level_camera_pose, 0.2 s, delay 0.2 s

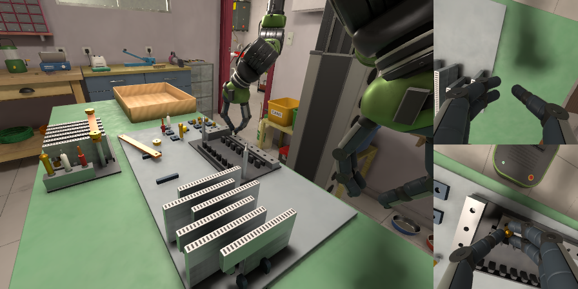R 68 273 636, 3 100 -2, 89 -4 -46, 4, tips 0 -9 145, 12 12 146, -12 11 146. L 205 169 202, 0 100 0, 66 0 -75, 16, tips 0 17 145, 12 -16 146, -12 -16 146. Base. Camera 348, 1 47 88, 100 -2 0
R517568409503600498589496454004t500500500i500500500m500500500 L551542300500600500566500425016t500500500i500500500m500500500 B500500500

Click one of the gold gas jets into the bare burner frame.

R517570409506600497588493454000t500507497i500494498m500495498
